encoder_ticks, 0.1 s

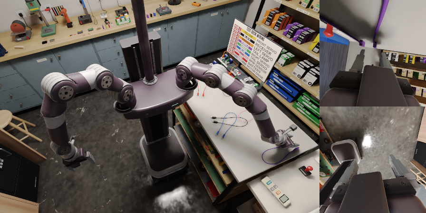R joints 60 27 28 103 0 22 -60, 239 -499 121, 0 0 -100, 0 -100 0, 94. L joints 31 81 11 50 77 -39 136, 537 630 43, 18 82 -53, -98 22 1, 46. Torso joints 774. Base. Camera 711 -175 978, -61 17 -78, 36 93 -8
2734,2356,2362,3218,2049,2304,1360,94,2396,2971,2179,2622,2925,1602,3592,46,774,0,0,2048

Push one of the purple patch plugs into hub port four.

2734,2356,2363,3218,2049,2304,1361,94,2397,2975,2183,2618,2914,1603,3603,46,774,0,0,2048
